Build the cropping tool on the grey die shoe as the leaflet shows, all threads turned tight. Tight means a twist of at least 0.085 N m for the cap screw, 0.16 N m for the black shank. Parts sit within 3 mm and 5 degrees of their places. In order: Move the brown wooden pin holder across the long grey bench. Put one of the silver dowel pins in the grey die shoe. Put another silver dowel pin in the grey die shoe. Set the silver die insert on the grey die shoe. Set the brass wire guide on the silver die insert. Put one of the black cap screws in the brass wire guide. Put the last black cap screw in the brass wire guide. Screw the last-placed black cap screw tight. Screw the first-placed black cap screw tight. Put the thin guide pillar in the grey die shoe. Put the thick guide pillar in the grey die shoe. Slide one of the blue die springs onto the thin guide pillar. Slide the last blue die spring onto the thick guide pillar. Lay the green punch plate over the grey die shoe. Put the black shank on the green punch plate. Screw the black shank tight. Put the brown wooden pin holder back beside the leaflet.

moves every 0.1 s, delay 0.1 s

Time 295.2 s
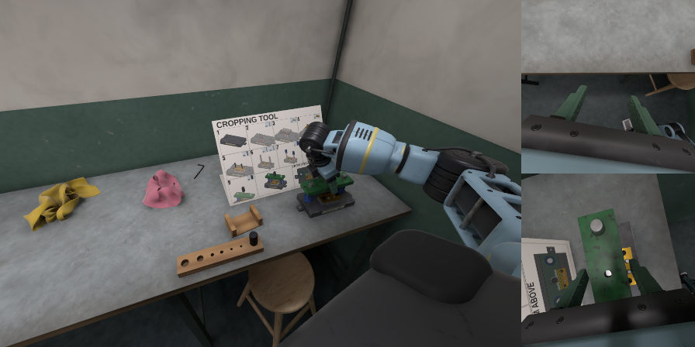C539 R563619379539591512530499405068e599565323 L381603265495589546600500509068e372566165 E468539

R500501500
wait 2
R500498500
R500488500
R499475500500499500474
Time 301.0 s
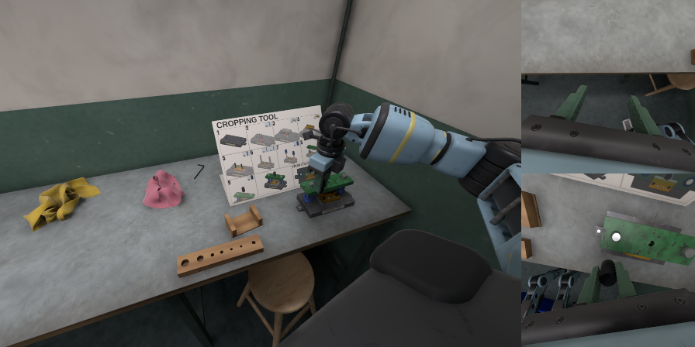C539 R552605366500600499572501570024e610557317 L381603265495589546600500509068e372566165 E468539

R527492540500495499500
R518503528501496500500
R509512514501498500500
R504510505
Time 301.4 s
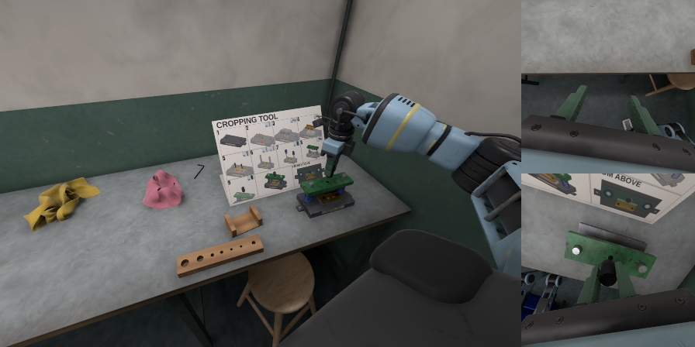C539 R561606378500600499567501574024e608557318 L381603265495589546600500509068e372566165 E468539

R500503501
hold
hold
hold
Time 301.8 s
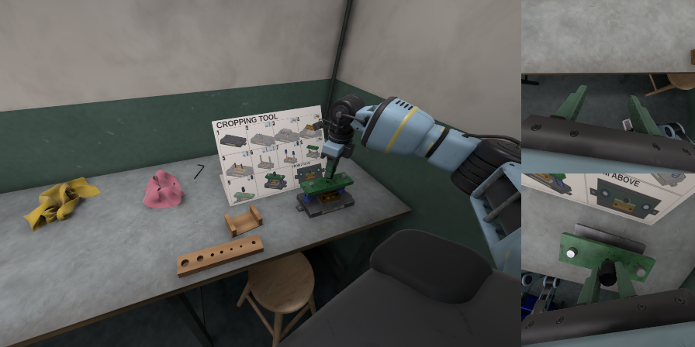C539 R561607379500600499567500574024e608557318 L381603265495589546600500509068e372566165 E468539

R500502499
R499504499
R499505499
R499505500
R500506500
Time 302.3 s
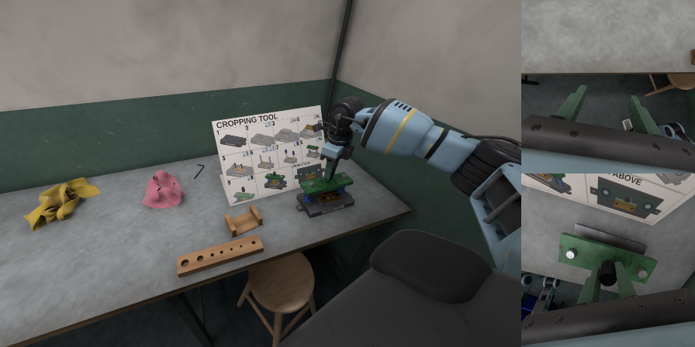C539 R561609378500600499568500574024e608558318 L381603265495589546600500509068e372566165 E468539

R500505500
R500505500
R500503500
hold
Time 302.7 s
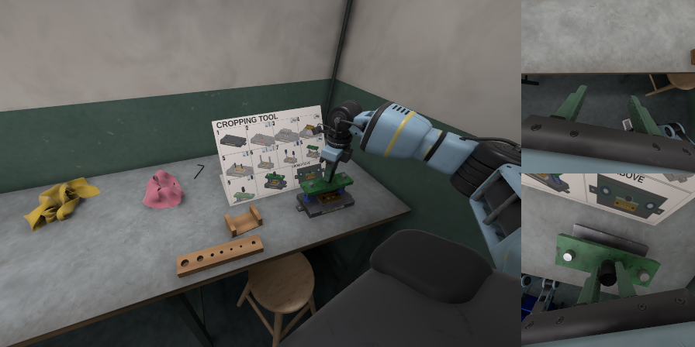C539 R561611378500600499567501574024e608558318 L381603265495589546600500509068e372566165 E468539

hold
R499502500500523500500
R499503500500547499500e500498500
R499503500500556499500
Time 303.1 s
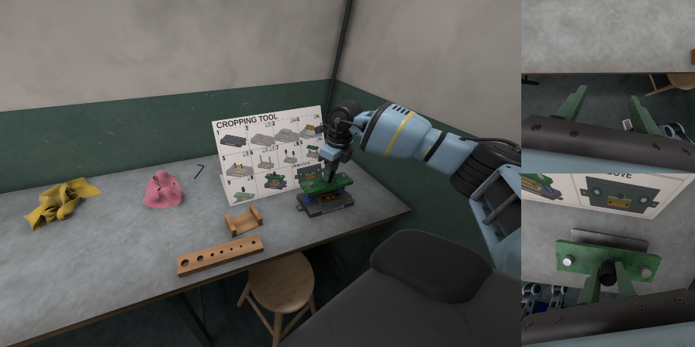C539 R561611379500600499583501556024e608558318 L381603265495589546600500509068e372566165 E468539

R499503500501556499500
R500503500501557499500
R500503500500557499500
R499503500500557499500
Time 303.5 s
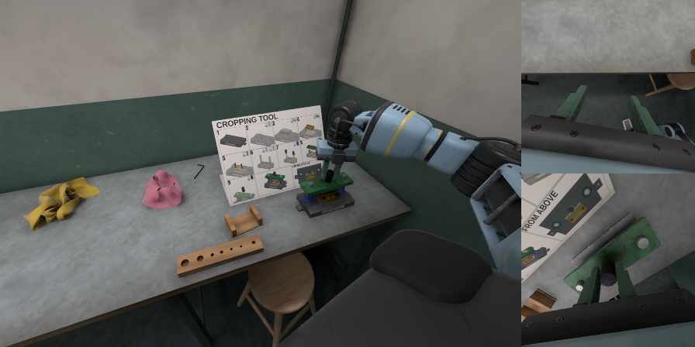C539 R561611379499600499594500465024e608558318 L381603265495589546600500509068e372566165 E468539

R499503500500556499500
R500503500500557498500
R500503500500557498500e499499501
R500503500500556498500
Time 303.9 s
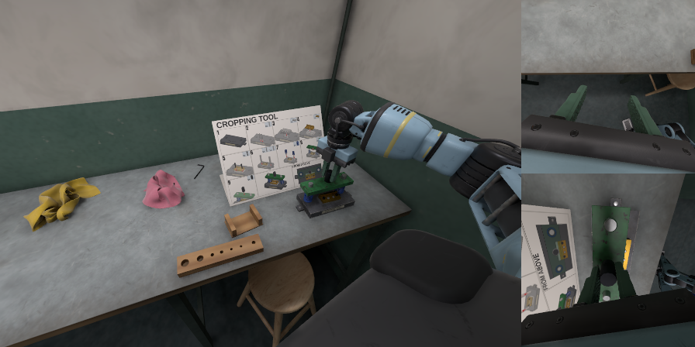C539 R561611379499600499537500407024e608558318 L381603265495589546600500509068e372566165 E468539

R500503500500556499500
R500503500500557499500
R500503500500553499500
R500503500500534499500
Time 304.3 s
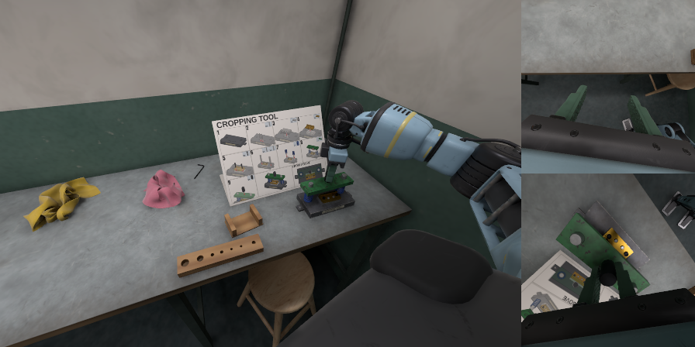C539 R561611379499600500465500406024e608559318 L381603265495589546600500509068e372566165 E468539

hold
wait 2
R500500500500500500500
hold
hold
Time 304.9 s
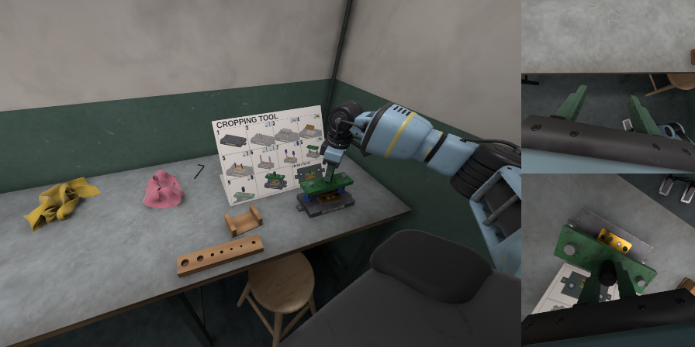C539 R561610378499600500448500415024e608559318 L381603265495589546600500509068e372566165 E468539

hold
R500500501500500500510
R500500501500500500509
hold
hold
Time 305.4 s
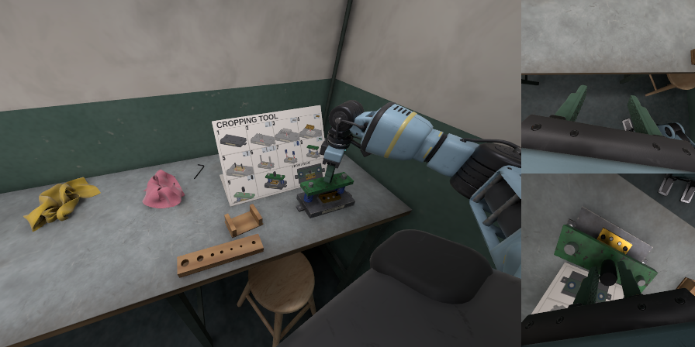C539 R561610379499600500448500415033e608559318 L381603265495589546600500509068e372566165 E468539

R500501499499491499500
R500502499499469499500
R500503500500450500500
R500502500500442500500
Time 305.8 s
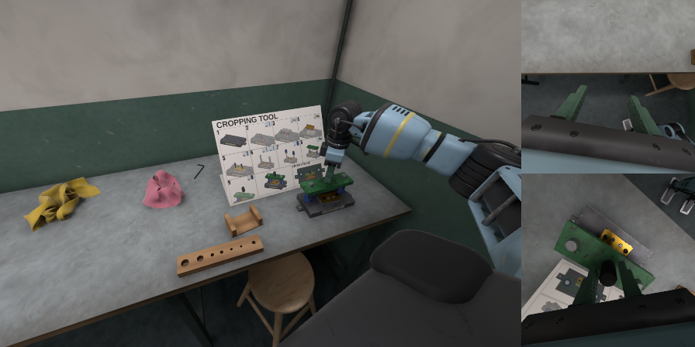C539 R561611378500600499476499403033e608559318 L381603265495589546600500509068e372566165 E468539

R500500499499441500500
R499500500499441500500
R499500500500441501500
R500500500500441501500
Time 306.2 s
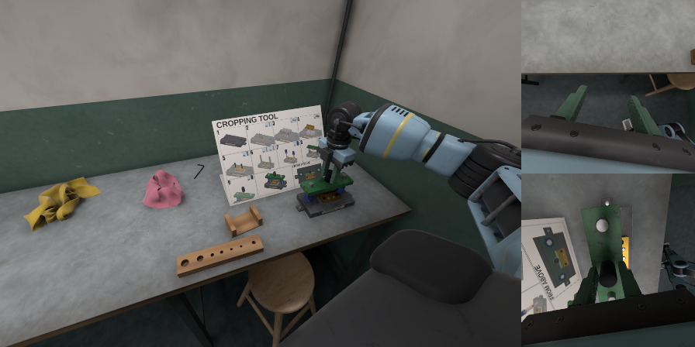C539 R561611378500600499551499414033e607559318 L381603265495589546600500509068e372566165 E468539

R501500500500442500500
R500500500499441500500e500497500
R500500499499441500500
R500500500500441501500
